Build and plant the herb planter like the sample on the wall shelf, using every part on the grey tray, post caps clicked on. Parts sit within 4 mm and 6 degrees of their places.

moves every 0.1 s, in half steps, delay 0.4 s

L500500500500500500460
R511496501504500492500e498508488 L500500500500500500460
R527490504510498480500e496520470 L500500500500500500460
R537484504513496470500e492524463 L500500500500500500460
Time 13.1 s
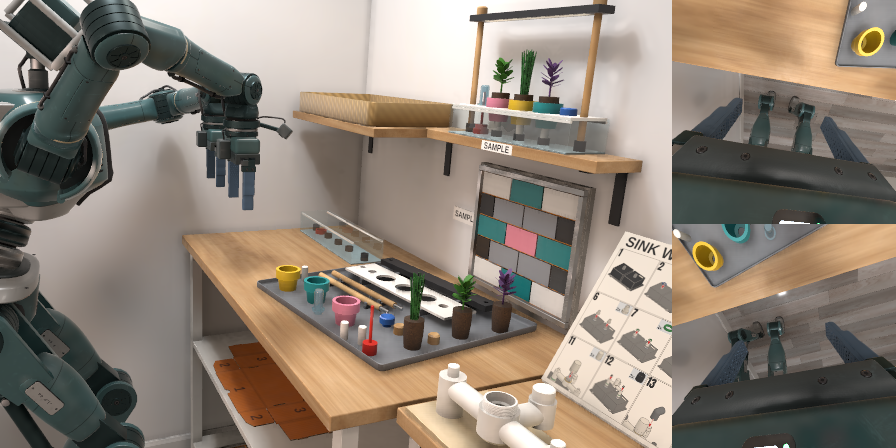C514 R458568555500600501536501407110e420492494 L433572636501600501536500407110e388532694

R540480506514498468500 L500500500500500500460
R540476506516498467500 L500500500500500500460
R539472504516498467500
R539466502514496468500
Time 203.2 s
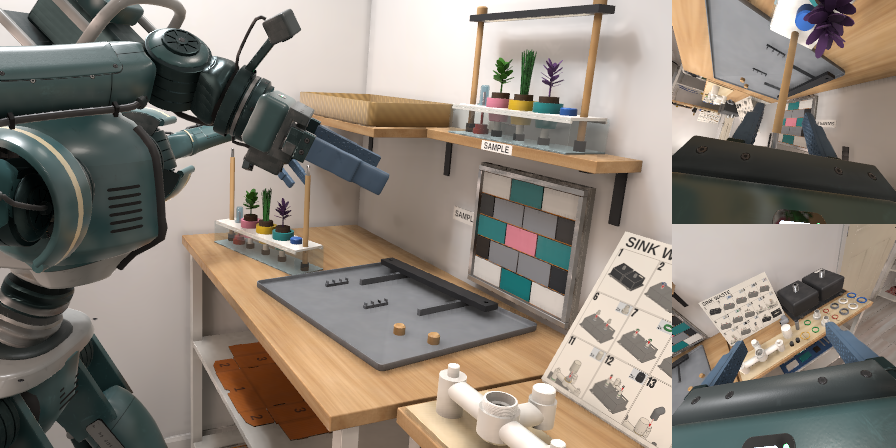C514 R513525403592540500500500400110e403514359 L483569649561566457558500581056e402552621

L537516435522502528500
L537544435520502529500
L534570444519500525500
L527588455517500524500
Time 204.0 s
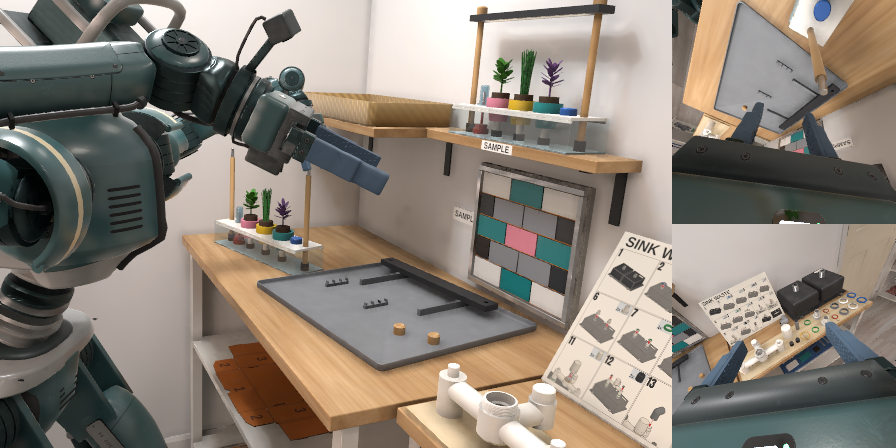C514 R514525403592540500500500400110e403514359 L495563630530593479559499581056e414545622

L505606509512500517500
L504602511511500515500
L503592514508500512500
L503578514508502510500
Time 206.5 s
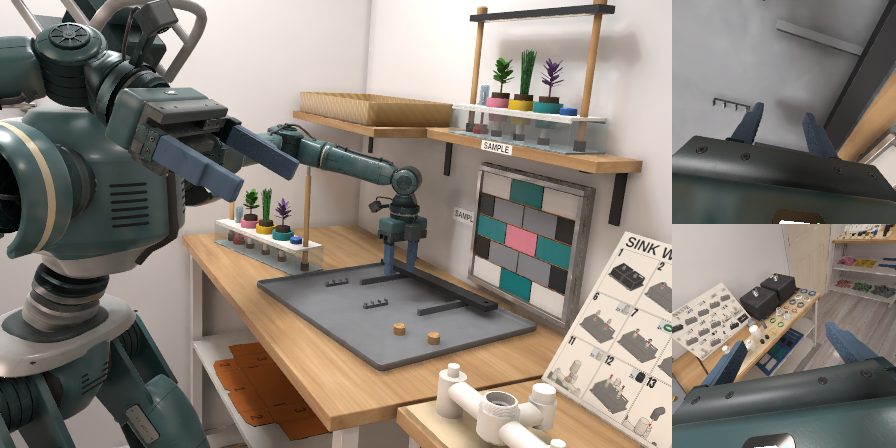C514 R487525386587540471468500405110e368514380 L548615603500600500583500556056e476546620

hold
L516496509
L533492523
L552496535
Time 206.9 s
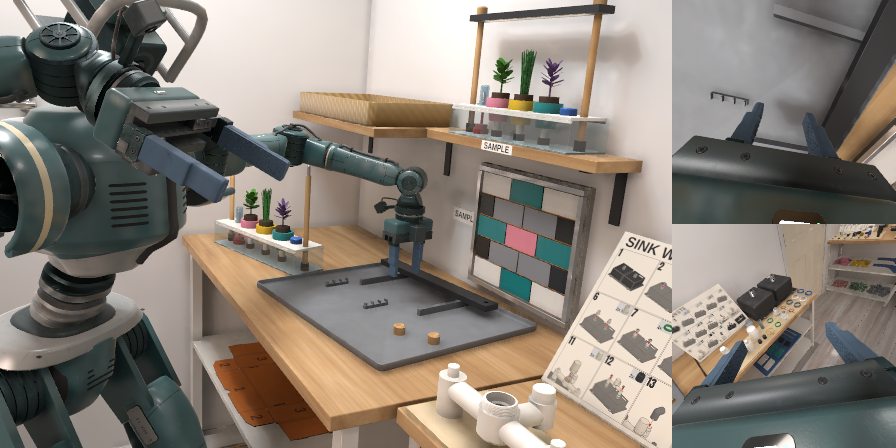C514 R486525386586540470467500406110e367514381 L549615601500600500584500555056e478546620

L563502544
L568500545500502500500
L564496540
L548502530
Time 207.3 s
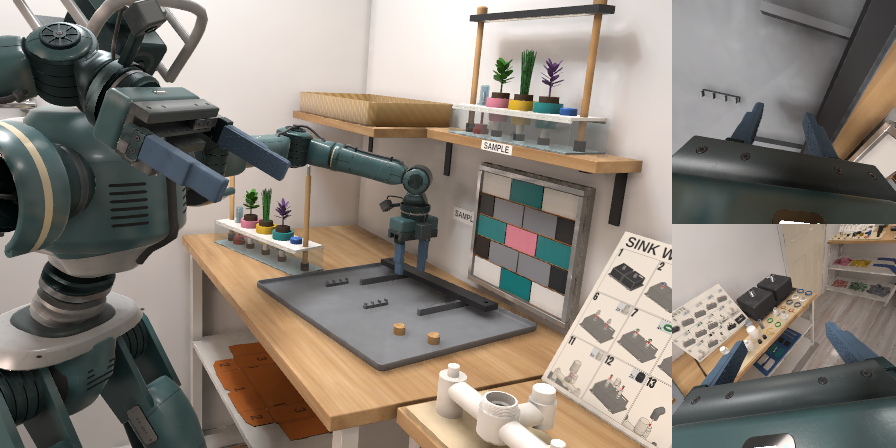C514 R486525386586540470467500406110e367514381 L554614605500600500584500555056e480546619

L532510519
L516510509
hold
hold
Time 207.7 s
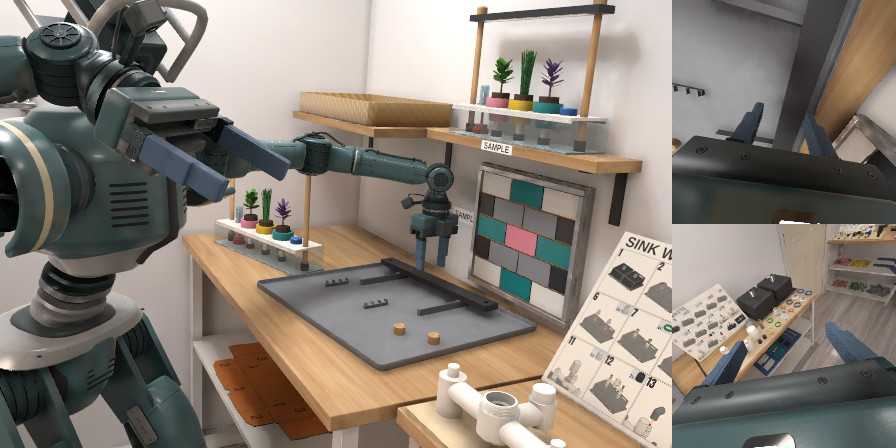C514 R486525386586540470467500406110e367514381 L567613614499600500584501554056e492549611

hold
hold
L500520500
L500540500
L500544500
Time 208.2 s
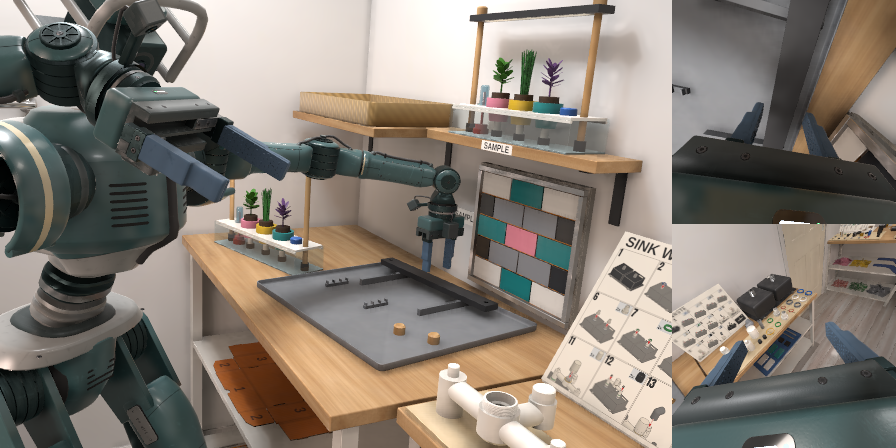C514 R486525386586540470467500406110e367514381 L570615615500600500584500554056e496550606

L499534498
L499518498
hold
hold
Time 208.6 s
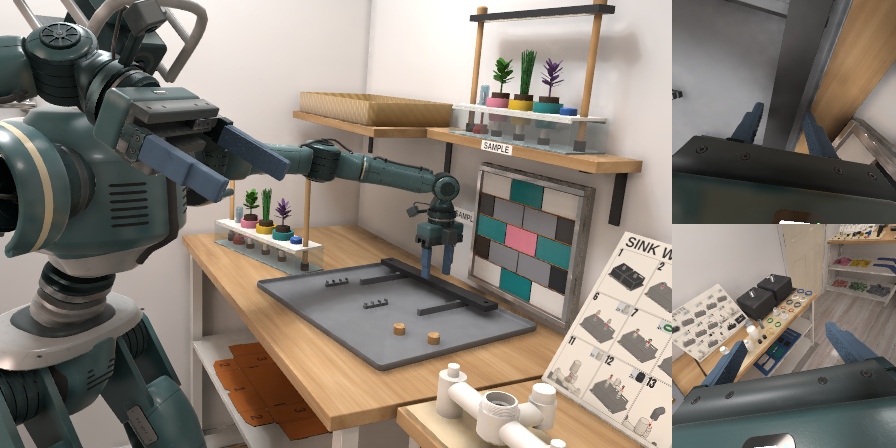C514 R486525386586540470467500406110e367514381 L570620616500600500584500554056e497552606

L500500500500502500460
L500500500500502500460
L500500500500500500460
L500500500500498500460
L500500500500500500490
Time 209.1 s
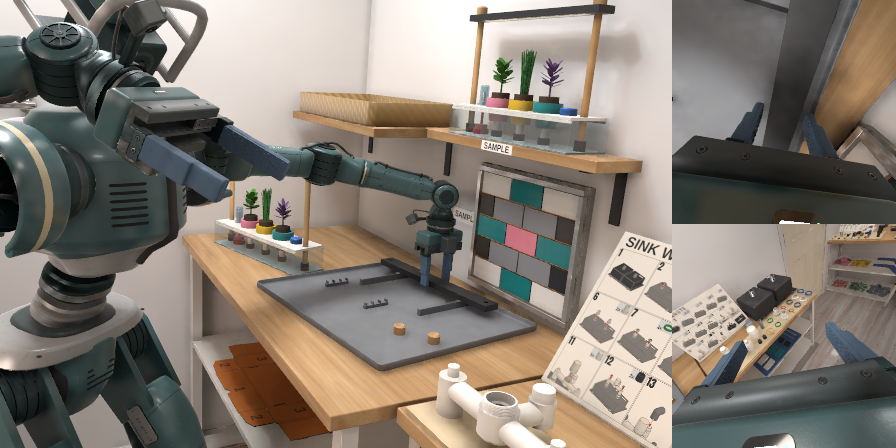C514 R486525386586540470467500406110e367514381 L570623615500600500584500554056e497553605

L500500500500500500490
L500500500500500500490
hold
hold
